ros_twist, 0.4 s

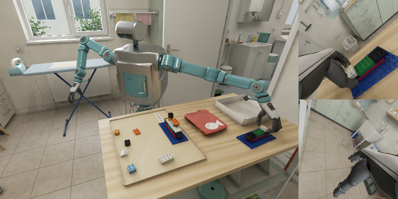R 322 -467 -4, 0 0 -100, 100 0 0, 96, tips 15 -12 123, 21 106 124, 4 106 125. L 263 851 63, 2 1 -100, -68 -73 -2, 52, tips 15 -13 124, 21 -80 125, 4 -80 125. Base. Camera 1133 554 604, -80 -36 -47, -40 92 -1

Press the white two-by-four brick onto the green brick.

right_twist: {linear: {x: 0.000, y: 0.000, z: 0.000}, angular: {x: 0.00, y: 0.00, z: 0.00}}
right_gripper: {position: 0.096}
right_thumb: {thumb_x: 0.000, thumb_y: 0.000, thumb_z: 0.000}
right_index: {index_x: 0.000, index_y: 0.000, index_z: 0.000}
right_middle: {middle_x: 0.000, middle_y: 0.000, middle_z: 0.000}
left_twist: {linear: {x: 0.071, y: -0.088, z: 0.104}, angular: {x: 0.00, y: 0.00, z: 0.00}}
left_gripper: {position: 0.053}
left_thumb: {thumb_x: 0.000, thumb_y: 0.000, thumb_z: 0.000}
left_index: {index_x: 0.000, index_y: 0.000, index_z: 0.000}
left_middle: {middle_x: 0.000, middle_y: 0.000, middle_z: 0.000}
cmd_vel: {linear: {x: 0.000, y: 0.000}, angular: {z: 0.000}}
